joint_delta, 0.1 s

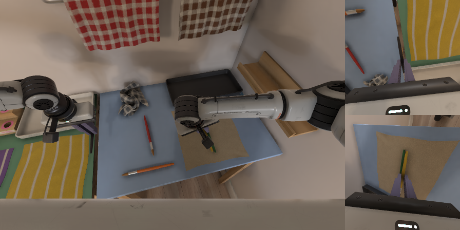R joints 69 20 -99 102 50 -99 72, 433 -126 34, 26 -35 -90, -20 89 -41, 11. L joints 96 63 -121 117 69 -62 73, 415 306 62, 16 4 -99, -22 98 0, 11. Torso joints 377. Base. Head 0 56. Camera 141 0 573, 56 0 -83, 0 -100 0

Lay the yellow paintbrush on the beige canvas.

R494501496497493506501494 L500500500500500500500495 B500500500
